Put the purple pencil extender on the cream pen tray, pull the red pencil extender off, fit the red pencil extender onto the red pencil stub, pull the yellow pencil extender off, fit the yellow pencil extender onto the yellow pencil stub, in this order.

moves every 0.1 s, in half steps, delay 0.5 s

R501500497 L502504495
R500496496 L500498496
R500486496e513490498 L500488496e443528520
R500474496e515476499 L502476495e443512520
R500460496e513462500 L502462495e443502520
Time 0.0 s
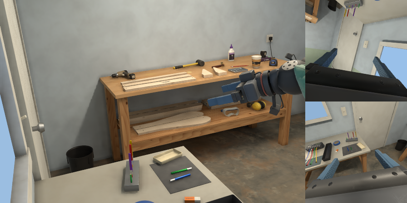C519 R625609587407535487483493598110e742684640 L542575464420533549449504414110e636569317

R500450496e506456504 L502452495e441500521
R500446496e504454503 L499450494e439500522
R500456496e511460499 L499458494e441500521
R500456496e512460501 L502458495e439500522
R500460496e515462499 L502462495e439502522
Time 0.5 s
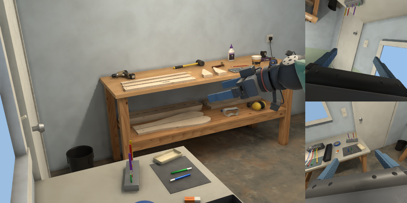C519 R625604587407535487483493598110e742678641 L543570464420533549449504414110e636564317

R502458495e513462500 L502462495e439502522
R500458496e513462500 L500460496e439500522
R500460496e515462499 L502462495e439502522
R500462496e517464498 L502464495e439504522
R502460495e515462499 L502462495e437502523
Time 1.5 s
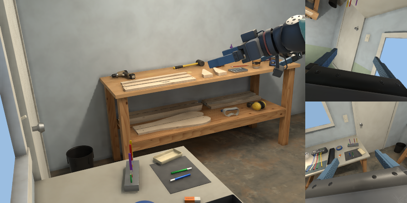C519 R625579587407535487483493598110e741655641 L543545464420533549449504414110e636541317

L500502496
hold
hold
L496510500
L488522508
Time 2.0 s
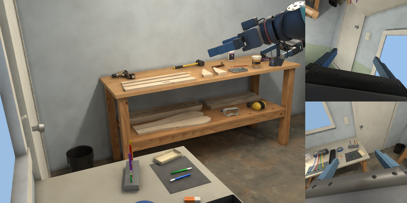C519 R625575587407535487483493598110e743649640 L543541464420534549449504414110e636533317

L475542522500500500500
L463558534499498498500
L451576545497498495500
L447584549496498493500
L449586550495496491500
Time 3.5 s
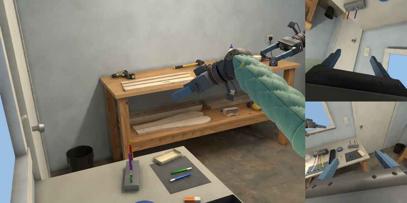C519 R625574587407535487483493598110e742649640 L514584494424551541454503411077e592586349

L449586546493496490488
L447586545495496489500
L445586546495494489491
L445588546495496489500
L447588545496498493497
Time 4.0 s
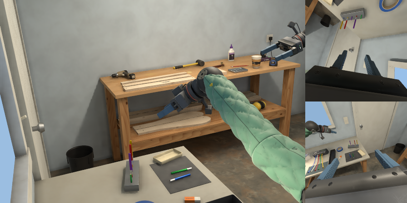C519 R625574587407535487483493598110e742649640 L499609509430563533458501409044e582602370

L445586541498498496500
L444588540499498498500
L449580532
L454572525
L466548513
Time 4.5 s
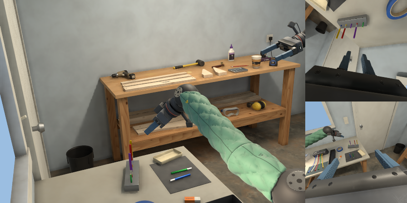C519 R625574587407535487483493598110e742649640 L484633523435571528461500408030e576613390

L480530505
L489514496
hold
hold
hold
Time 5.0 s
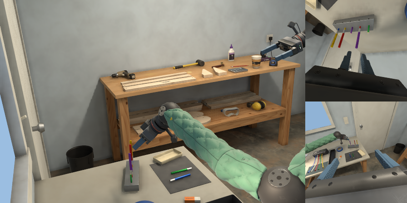C519 R625575587407535487483493598110e742649640 L473650531435571527461500408030e574620404

L501502497
hold
L502502495
L501502493
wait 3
L499508498
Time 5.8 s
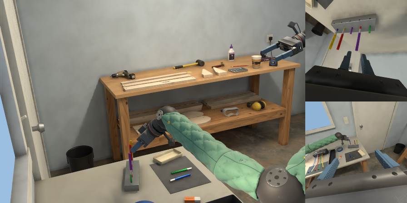C519 R625574587407535487483493598110e742649640 L472651532435571527462500408030e575621405

L496514500500500500489
L489526501
L482534505497500499488
L479540506
L479536506500498500500
L483528502
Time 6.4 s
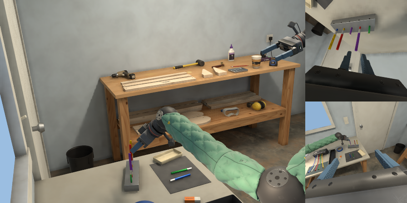C519 R625574587407535487483493598110e742649640 L471653532435571527462500408030e575621405

L492516502
hold
hold
L500502496500500500482
hold
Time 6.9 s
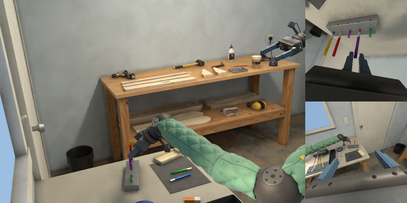C519 R625575587407535487483493598110e742649640 L466661533435572526462500407018e574624411

hold
hold
hold
hold
hold
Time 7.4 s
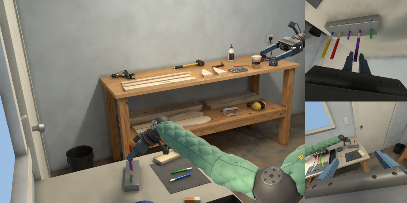C519 R625574587407535487483493598110e742649640 L466662534435572526462499407012e574624412

hold
L499500494
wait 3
L500492496
L500484496
L500468496
L500456496
L502458495
L502478495
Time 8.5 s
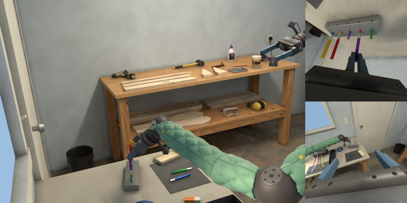C519 R625574587407535487483493598110e742649640 L466662534436572527462500407009e574624412

hold
L499500498
hold
hold
hold
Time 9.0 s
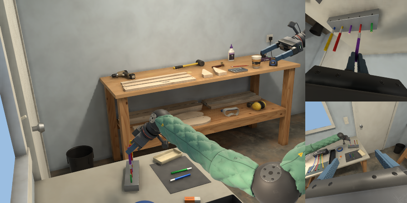C519 R625574587407535487483493598110e742648640 L466654533435572526462499407009e573621410

hold
L505496502
L512490510503500501500
L524488526507494501500
L533492539516486501500
L539496545529472499500
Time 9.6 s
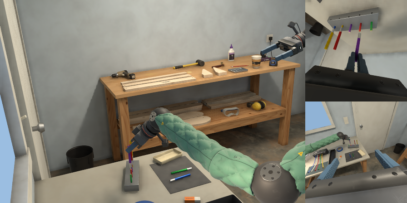C519 R625574587407535487483493598110e742648640 L466654533435572526462499407009e573620411

L537500542540460500500e523564576
L533504539547452501500
L527506531548452502500
L525504528550452502500
L524504526550452502500
